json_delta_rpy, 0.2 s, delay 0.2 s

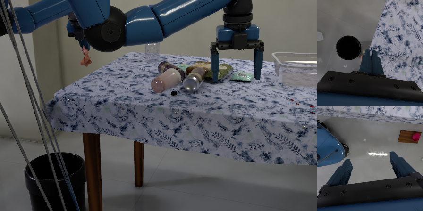R 531 -286 907, 10 3 -99, 86 -50 7, 94. L 371 435 863, 29 42 -86, 83 -56 0, 5. Camera -62 -963 1145, 45 82 -34, 88 -48 1

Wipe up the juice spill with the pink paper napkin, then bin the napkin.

{"right": {"position": {"x": -0.1, "y": -0.1, "z": 0.0}}, "left": {"position": {"x": -14.7, "y": 34.8, "z": -26.2}, "rotation": {"roll": 0.4, "pitch": -0.1, "yaw": 3.8}, "grip": 0.02}}
